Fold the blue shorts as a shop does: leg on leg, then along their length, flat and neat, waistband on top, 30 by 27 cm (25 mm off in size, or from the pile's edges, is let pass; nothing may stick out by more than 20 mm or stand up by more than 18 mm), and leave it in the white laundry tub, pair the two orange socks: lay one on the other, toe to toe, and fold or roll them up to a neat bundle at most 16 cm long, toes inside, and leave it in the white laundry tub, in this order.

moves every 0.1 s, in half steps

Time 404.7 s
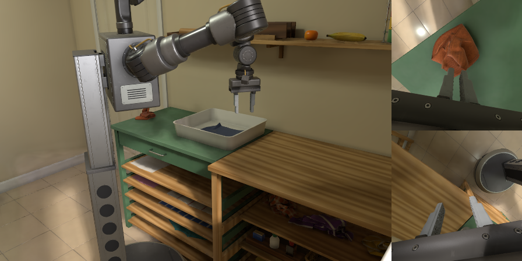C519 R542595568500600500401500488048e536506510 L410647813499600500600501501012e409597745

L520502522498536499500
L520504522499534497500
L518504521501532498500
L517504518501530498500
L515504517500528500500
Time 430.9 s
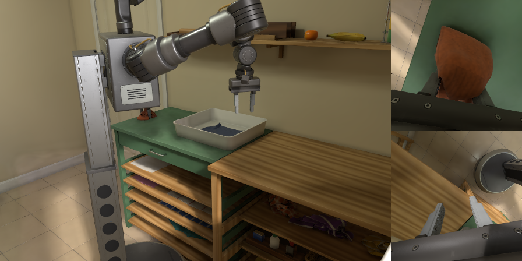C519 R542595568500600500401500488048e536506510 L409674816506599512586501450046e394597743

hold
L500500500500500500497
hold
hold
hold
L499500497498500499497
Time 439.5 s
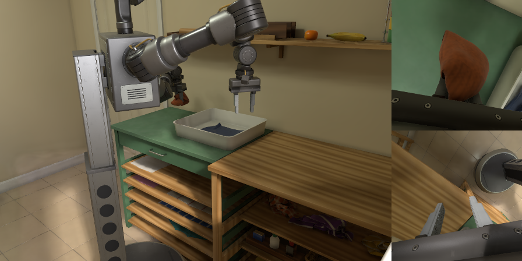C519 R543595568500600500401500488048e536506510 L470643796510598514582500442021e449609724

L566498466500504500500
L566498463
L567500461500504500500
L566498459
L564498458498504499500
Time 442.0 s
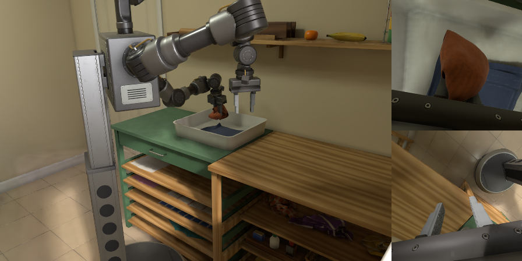C519 R543595568500600500401500488048e536506510 L529653745509599511574500433020e466612702

L517530480498502499500
L514526481
L508516486
hold
hold
hold
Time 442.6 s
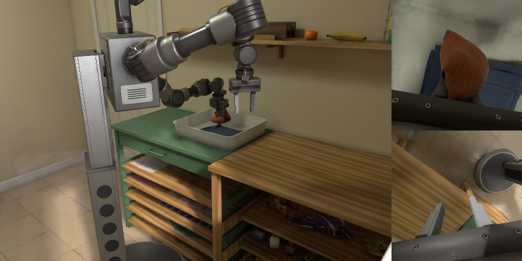C519 R543595568500600500401500488048e536506510 L532658741510599510574500433020e465612703

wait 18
L500500500
L502502497
L504504493
L504506490
L504508490
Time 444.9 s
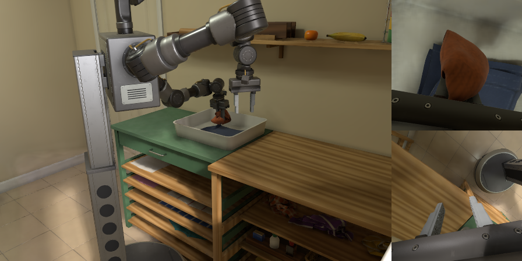C519 R543595568500600500401500488048e536506510 L533658740510599510574500433020e465612703

L505510489
L504512490
L503514492
L500514493
L500516493
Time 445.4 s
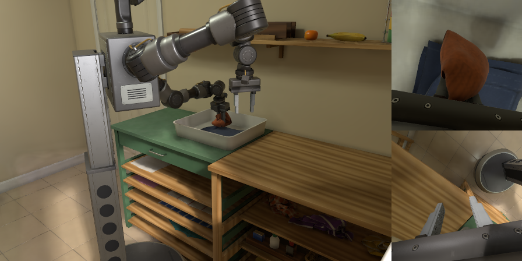C519 R543595568500600500401500488048e536506510 L534662738510599510574500433020e464613703

L499518494
L497518498
L496514500
L490508505
L485506509
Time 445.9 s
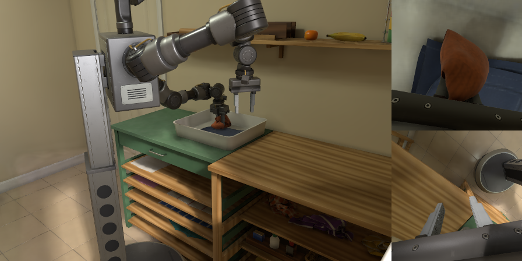C519 R543595568500600500401500488048e536506510 L533665738510599510574500432020e462614704

L483504513
L484504514
L487502513
L486502510
L487502509
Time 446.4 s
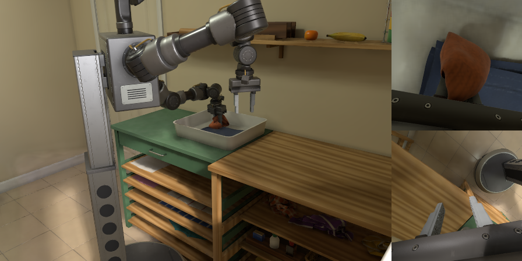C519 R543595568500600500401500488048e536506510 L529666741510599510574500432020e459615705

L489502510
L491502511
L492502509
hold
hold
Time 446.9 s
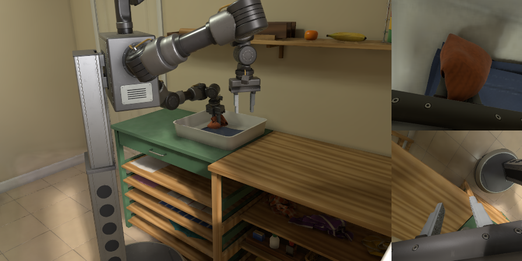C519 R542595568500600500401500488048e536506510 L527667743510599510574500432020e458615705

hold
L501502498501500503492
L502504497499500502506
L501502498500500500500
hold
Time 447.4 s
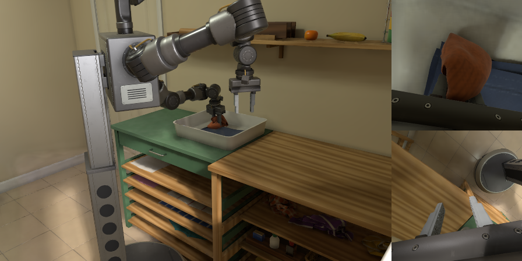C519 R543595568500600500401500488048e536506510 L527667742509599510574500432027e458615706

hold
L498500499500500500507
hold
L500500500500500500507
hold
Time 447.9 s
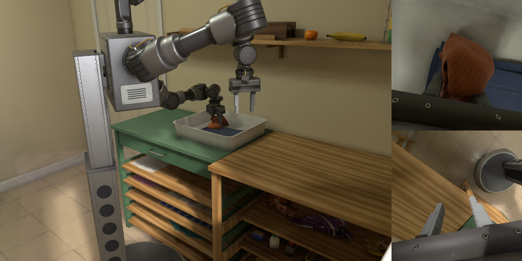C519 R543595568500600500401500488048e536506510 L527667742509599510574500432041e458615706

L500500500500500500507
hold
L500500500500500500508
hold
L500500500500500500510
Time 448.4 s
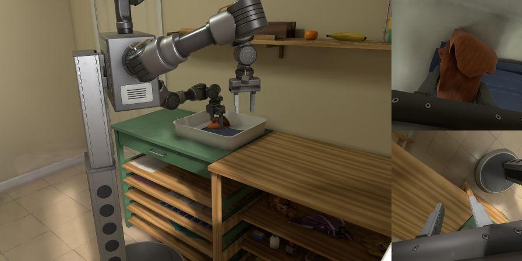C519 R543595568500600500401500488048e536506510 L527667742509599510574500432056e458615706

hold
L500500500500500500509
hold
L500500500500500500510
hold
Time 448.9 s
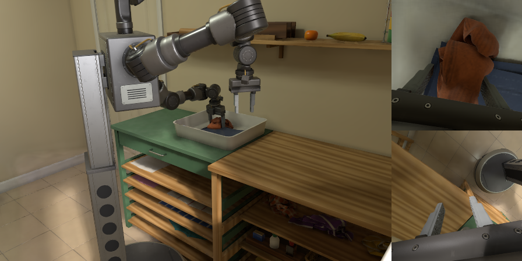C519 R543595568500600500401500488048e536506510 L527667742509599510574500432085e458615706

L500498500500500500511
hold
L500500500500500500512
hold
hold
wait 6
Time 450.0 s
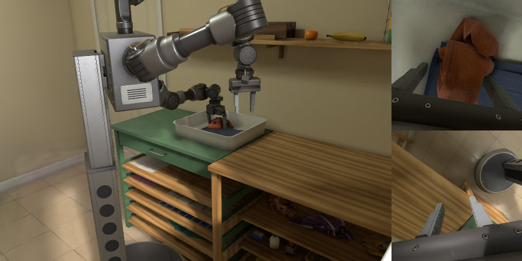C519 R543595568500600500401500488048e536506510 L527667742509599510574500432108e458615706

L498490499
L500482500
L502474501
L502470501
L502466501
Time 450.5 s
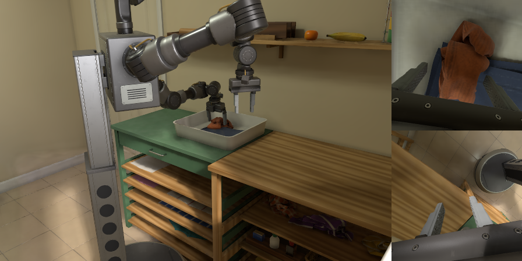C519 R543595568500600500401500488048e536506510 L527662742509599510574500432108e460615704

L502466501
L503464502
L503464502
L505462503499500502500
L506462509
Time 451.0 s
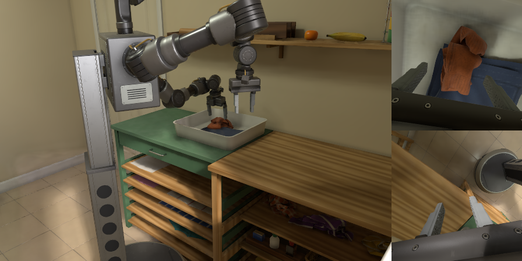C519 R542595568500600500401500488048e536506510 L528653743509599510574500432108e466613700

L510464511498500503500
L511466512
L511470512
L511472512497500501500
L510476511
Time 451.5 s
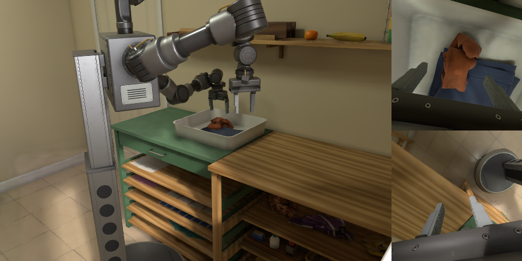C519 R543595568500600500401500488048e536506510 L531646746507599508574500432108e471608701

L511480509
L506488506
hold
hold
hold
L509504501500500500476
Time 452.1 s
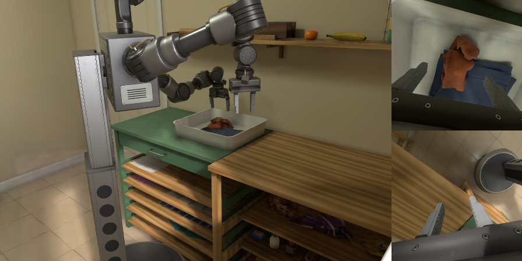C519 R543595568500600500401500488048e536506510 L532643747507599508574500432108e473605703

L517508503500502500500
L522510507503502499500
L522512507503502499500
L523514505502504497500
L523516505502504497500
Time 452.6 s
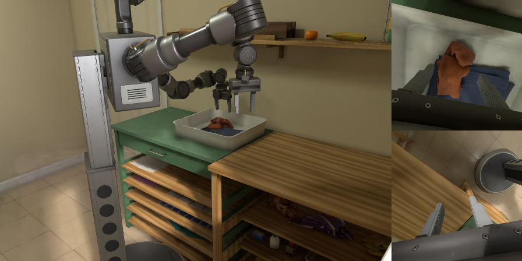C519 R543595568500600500401500488048e536506510 L538647748508599509572500431084e472603708

L523520505502504497500
L520522506502504497500
L516524505503504495500
L512526503503504495500
L511532502503504495500
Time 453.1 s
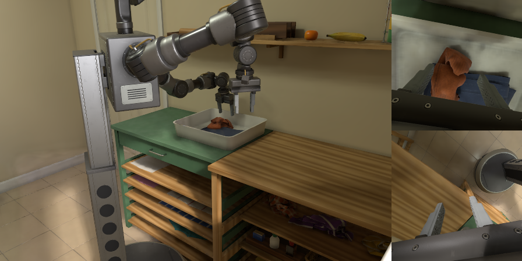C519 R543595568500600500401500488048e536506510 L542653749511599511570500428084e470601713

L508534503504504498500
L505534503504504498500
L504534500502504497500
L503532499
L502530501
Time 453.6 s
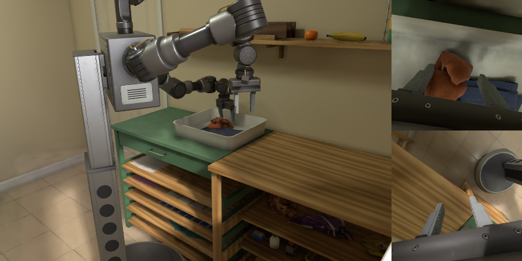C519 R543595568500600500401500488048e536506510 L543661750514598513568500427084e468601716

L502528501
L500526500
L500522500
L500518500
L500512500
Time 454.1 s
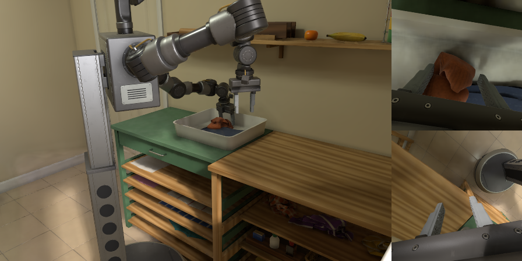C519 R543595568500600500401500488048e536506510 L543667750514598513568500426084e468601716

hold
hold
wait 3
L498506499
L496510495500500500490
L496510495
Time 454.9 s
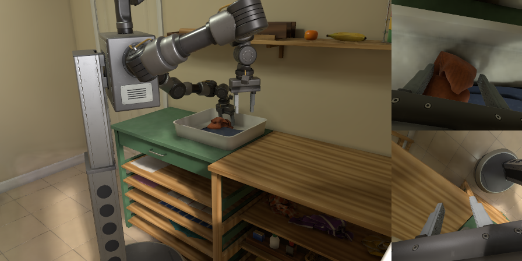C519 R543595568500600500401500488048e536506510 L543668749514598513568500427084e468601716

hold
hold
hold
L499500502500500500488
hold
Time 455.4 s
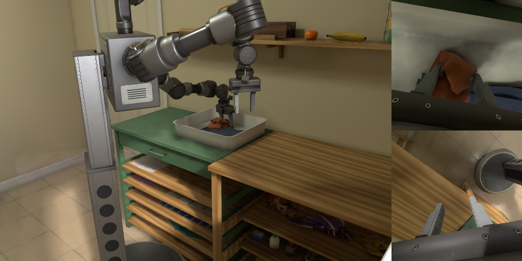C519 R543595568500600500401500488048e536506510 L543669749514598513568500427062e467602716

hold
hold
L500498500500500500490
L499498502500500500490
L499498502500500500497
hold
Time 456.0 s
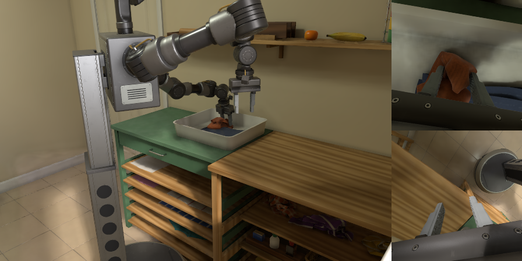C519 R543595568500600500401500488048e536506510 L543669749514598513568500426049e467602716

L498500499
hold
L500500500500500500490
L500500500
L500500500500500500497
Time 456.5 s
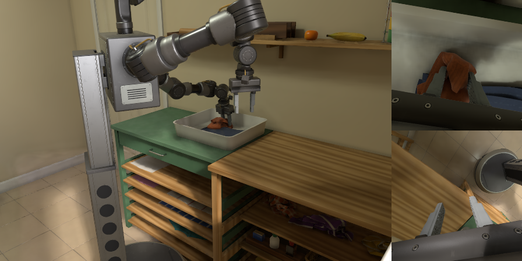C519 R543595568500600500401500488048e536506510 L543669749514598513568500426036e467602716

hold
hold
hold
L500500500500500500490
L499500502
hold
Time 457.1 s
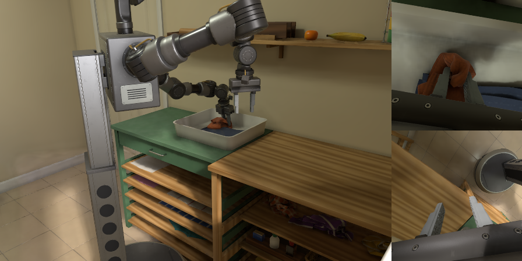C519 R543595568500600500401500488048e536506510 L542669750514598513568500426026e467602716

hold
L500500500500500500490
hold
hold
hold
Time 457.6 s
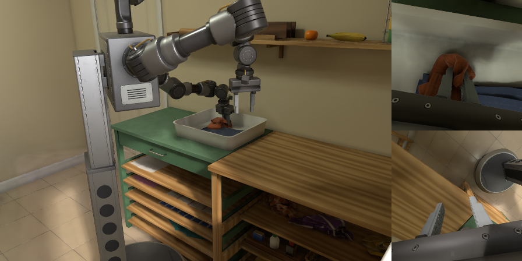C519 R543595568500600500401500488048e536506510 L542669750514598513568500426016e467602716

L498498499500500500493
hold
hold
L499500502
L499500502500500500495
hold
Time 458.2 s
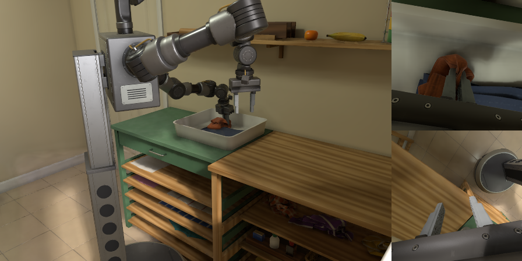C519 R543595568500600500401500488048e536506510 L542669750514598513568500426006e467602716

L500500500
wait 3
L500496500
L499490502501500498500
L497482501502498497500
L496478500505498496500
L496474500505498496500
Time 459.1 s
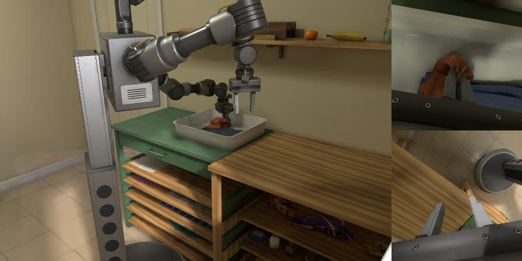C519 R543595568500600500401500488048e536506510 L542666750515598514568500427006e465604716

L496472500505498496500
L496472500506498494500
L495472497507498493500
L492476495507498493500
L490476494507500493500
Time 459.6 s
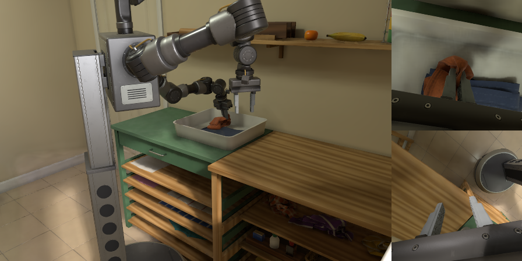C519 R543595568500600500401500488048e536506510 L541659749520596520570500428006e461608714

L488480493506498494500
L489482491506498494500
L492488495
hold
hold
